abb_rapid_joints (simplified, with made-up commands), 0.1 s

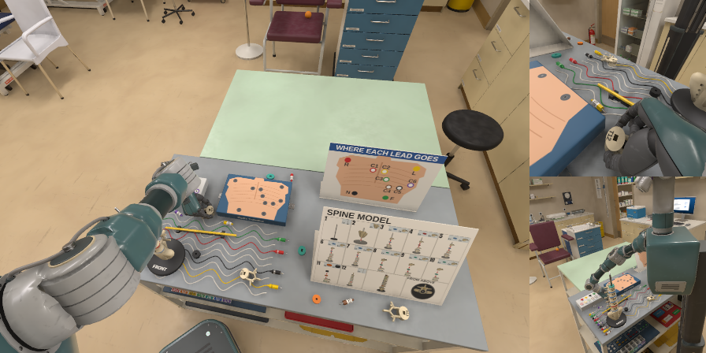R joints 55 34 -104 39 94 -92 -140, 397 -396 19, -19 -46 -87, -92 38 0, 23, tips 15 21 124, 15 72 125, 6 45 62, -10 43 56, -22 42 51. Torso joints 874. Base. Camera -174 -336 969, 50 -29 -82, -55 -83 -5
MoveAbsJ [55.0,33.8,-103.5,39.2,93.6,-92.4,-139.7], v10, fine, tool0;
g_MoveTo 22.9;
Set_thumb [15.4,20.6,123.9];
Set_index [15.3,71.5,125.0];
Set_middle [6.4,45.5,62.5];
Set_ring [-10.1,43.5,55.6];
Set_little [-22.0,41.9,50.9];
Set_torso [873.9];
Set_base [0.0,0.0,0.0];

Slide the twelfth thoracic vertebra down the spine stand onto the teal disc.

MoveAbsJ [56.4,36.3,-103.3,44.0,93.2,-93.2,-137.5], v200, fine, tool0;
g_MoveTo 7.7;
Set_thumb [16.3,29.9,122.1];
Set_index [16.3,62.7,123.2];
Set_middle [6.4,45.0,62.8];
Set_ring [-10.2,43.8,55.3];
Set_little [-21.6,42.0,51.1];
Set_base [0.1,0.1,0.0];
